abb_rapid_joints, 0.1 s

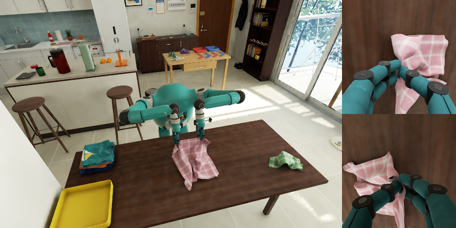R joints 131 59 -71 116 95 -94 -93, 478 -72 139, 26 -1 -97, -97 0 -26, 0, tips 0 -4 146, 12 7 148, -12 7 148. L joints 135 64 -76 119 -83 91 86, 474 95 141, 26 1 -97, 97 1 26, 0, tips 0 8 146, 12 -4 148, -12 -6 148. Torso joints 314. Base. Camera 1296 -240 959, -81 14 -58, 20 98 -5
T_ROB_R: MoveAbsJ [131.3,58.8,-71.0,116.2,94.9,-94.5,-92.8], vmax, fine, tool0;
T_ROB_R: g_MoveTo 0.0;
T_ROB_R: Set_thumb [0.0,-4.1,146.3];
T_ROB_R: Set_index [11.5,7.1,147.5];
T_ROB_R: Set_middle [-11.5,6.5,147.9];
T_ROB_L: MoveAbsJ [135.2,64.1,-76.1,118.9,-82.5,90.7,85.7], vmax, fine, tool0;
T_ROB_L: g_MoveTo 0.0;
T_ROB_L: Set_thumb [0.0,7.5,146.5];
T_ROB_L: Set_index [11.5,-4.2,147.8];
T_ROB_L: Set_middle [-11.5,-5.5,148.1];
Set_torso [314.0];
Set_base [0.0,0.0,0.0];

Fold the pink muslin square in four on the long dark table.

T_ROB_R: MoveAbsJ [129.3,59.3,-72.8,122.7,95.9,-91.8,-87.5], vmax, fine, tool0;
T_ROB_R: Set_thumb [0.0,9.5,139.2];
T_ROB_R: Set_index [11.5,-5.1,142.1];
T_ROB_R: Set_middle [-11.5,-4.8,142.6];
T_ROB_L: MoveAbsJ [132.4,64.5,-76.8,125.4,-81.7,88.8,90.9], vmax, fine, tool0;
T_ROB_L: Set_thumb [0.0,-6.4,140.1];
T_ROB_L: Set_index [11.5,7.2,142.8];
T_ROB_L: Set_middle [-11.5,6.6,142.4];
Set_base [-0.2,0.0,0.0];
